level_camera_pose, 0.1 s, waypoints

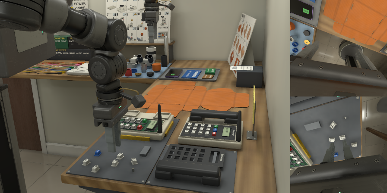R -99 384 771, 0 100 0, -30 0 -95, 24. L 26 210 1455, 0 100 0, -15 0 -99, 110. Base. Camera 1240, -1 31 95, 100 5 0
R475596443500600500470500405024 L507553614500600500485500401110 B500500500

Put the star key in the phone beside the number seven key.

R475600439500600500470500405024 B501500501
